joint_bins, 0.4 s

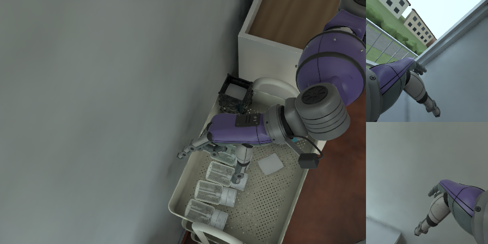R joints 15 73 14 140 34 -79 90, 444 -339 1208, 58 16 -80, 68 -64 36, 64, tips 15 -7 124, 15 100 125, 6 44 74, -10 40 66. L joints 46 -14 -15 131 -9 -85 87, 515 15 1304, 65 -74 -15, -74 -67 7, 96, tips 15 12 123, 21 -106 124, 4 -106 125, -13 -107 122. Torso joints 516. Camera 483 -109 1979, -3 -39 -92, -92 37 -12

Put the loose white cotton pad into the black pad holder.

69 116 135 124 104 158 79 165 128 130 128 128 127 128 128 128 128 128 128 128 129 128 128 128 128 127 128 255 128 128 128 128 128 128 128 128 128 128 128 128 128
